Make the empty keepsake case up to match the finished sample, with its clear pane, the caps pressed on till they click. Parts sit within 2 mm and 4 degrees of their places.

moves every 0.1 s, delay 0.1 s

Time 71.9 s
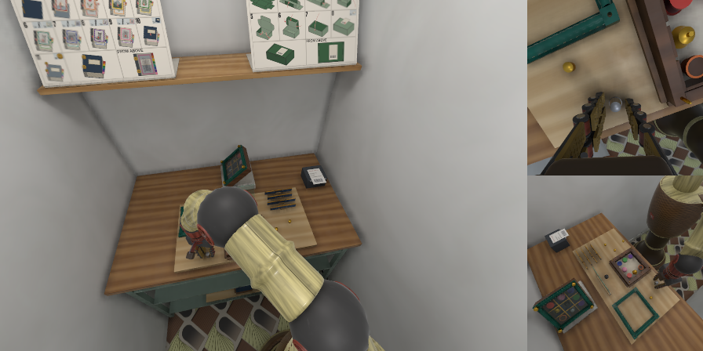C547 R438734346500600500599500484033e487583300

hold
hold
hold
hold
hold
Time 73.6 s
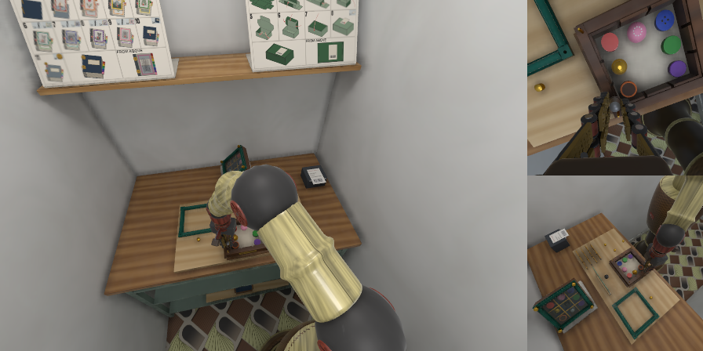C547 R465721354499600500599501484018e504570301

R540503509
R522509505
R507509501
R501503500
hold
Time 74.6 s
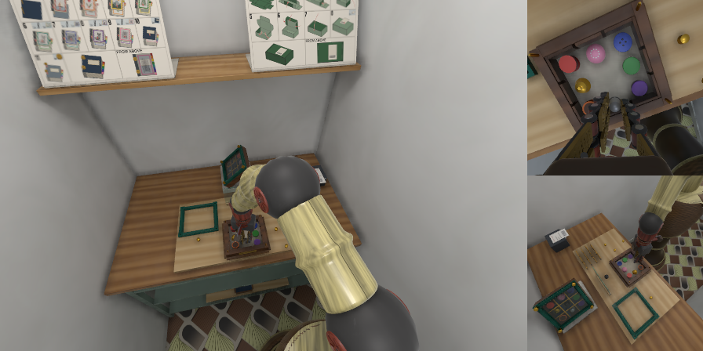C547 R481724358500600500599500484018e512570305

R502513498
R501515499
R501514498
R501509498
R501503499
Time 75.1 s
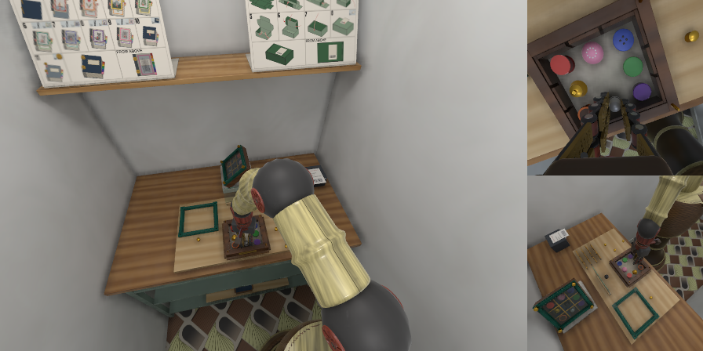C547 R482731358500600500599500484018e510574308

hold
R501498499
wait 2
R501500499
R500501499500500500510
R500500498500500500505
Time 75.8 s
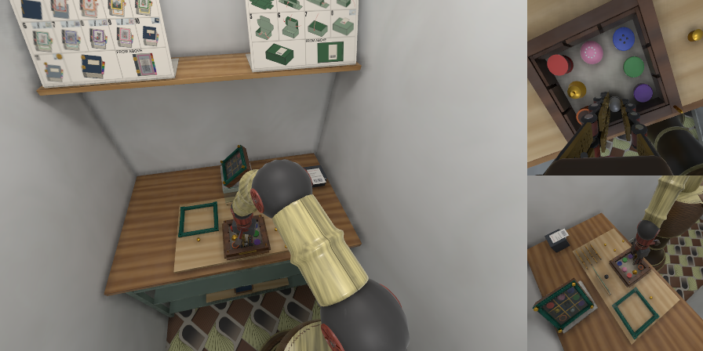C547 R482732358500600500599500484018e510575308

hold
R501498499
hold
hold
hold
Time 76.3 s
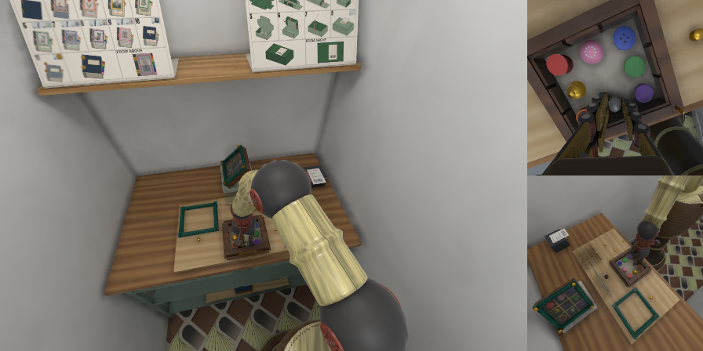C547 R481732358500600500599500484023e510575308

hold
R501490499
R501482501500499500505
R500474511500498500500
R500474522500497500500
R499482539500496500500
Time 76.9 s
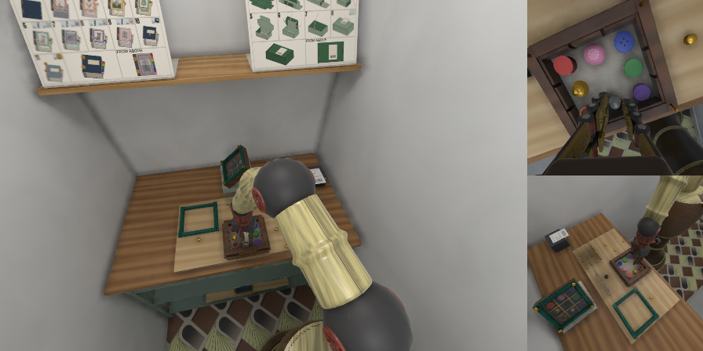C547 R482727359500600500599500485023e511572307

R498492551500494500500
R498499556500493500500
R497499557500493500500
R498498556501493500500
R498497555501493500500
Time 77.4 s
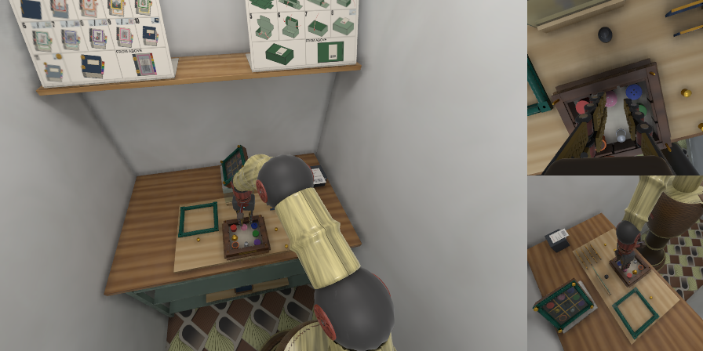C548 R480723383500600499600500495028e512580317

R498498553501493501500
R498501549501494501500
R499508534501496500500
R500512516502498500500
R501509503
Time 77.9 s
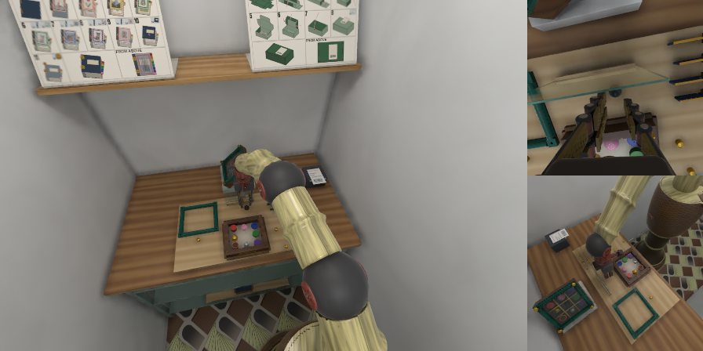C548 R479724408500600498600500506028e512596328

Re497506507
hold
hold
hold
R500506499
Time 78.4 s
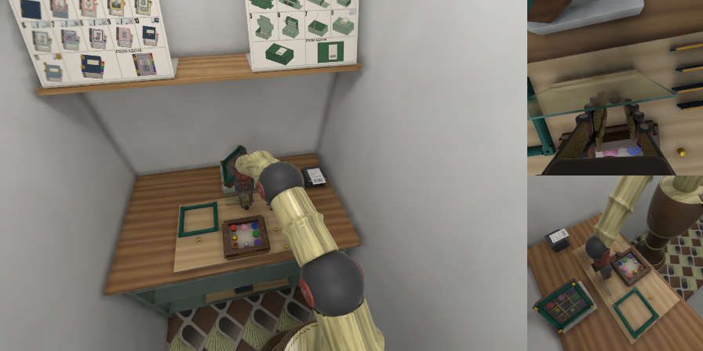C548 R479727410500600500600500506028e512597330

R501512499
R501515498
R501511499
R501506498
hold
